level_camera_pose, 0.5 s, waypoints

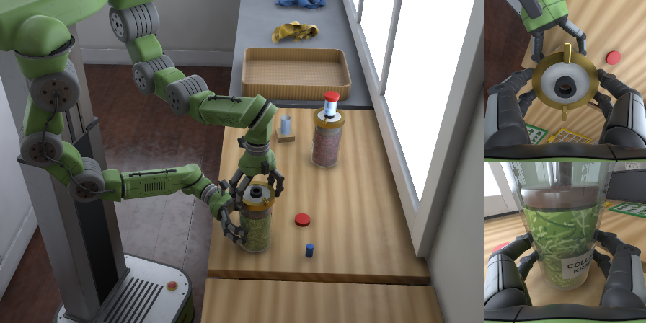R 34 1052 1079, 75 16 -65, -65 1 -76, 85, tips 18 -53 148, 18 48 147, -18 49 147, -18 -52 147. L 38 932 1077, 0 100 1, 89 0 46, 91, tips 19 54 147, 18 -53 147, -18 -52 147, -18 52 147. Base. Camera 1111, 0 61 80, 100 0 0
R508763520575516435435501424085t500500500i500500500m500500500r500500500 L510733519500600501589500546091t500500500i500500500m500500500r500500500 B500500500

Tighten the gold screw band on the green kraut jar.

R508763520575516436435501424070t500513500i500474498m500474498r500530498 L510733519499600501598501482076t499489500i500521499m500521499r500477499
